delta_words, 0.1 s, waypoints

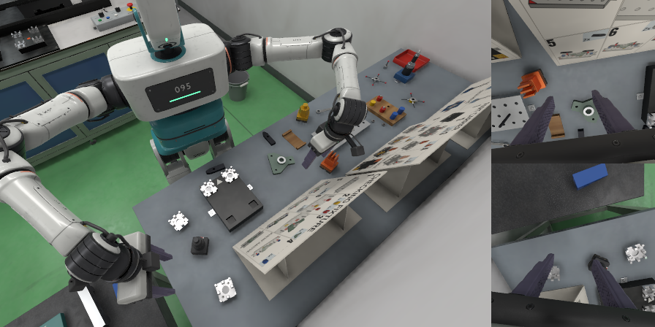R -218 661 100, 17 98 4, -25 0 97, 73. L 221 676 466, -10 99 14, -82 0 -58, 73. Base. Camera 1630, -2 83 55, 100 2 0

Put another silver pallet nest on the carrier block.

R right 0 tipaway 0 L up 1 tipaway 0 B502500524
